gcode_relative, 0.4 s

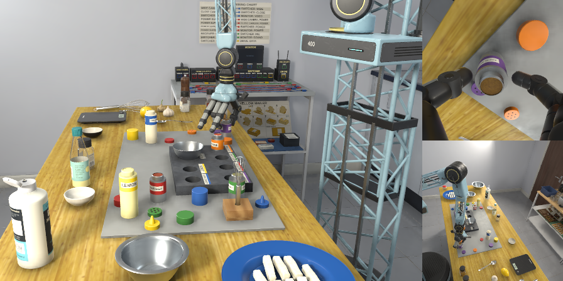R 335 -357 964, 0 1 -100, 94 35 0, 57, tips 0 -42 167, 30 122 160, 0 39 168, -30 124 157. Base. Camera 1219 1116 1455, -46 -83 -31, -88 48 2

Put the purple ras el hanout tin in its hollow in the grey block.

G91 G1 X-0.2 Y0.0 Z-6.4 A0.0 B0.0 C0.0 S47.5
M100 (thumb) 0.0 2.3 -3.9
M100 (middle) 0.0 -6.1 -4.9
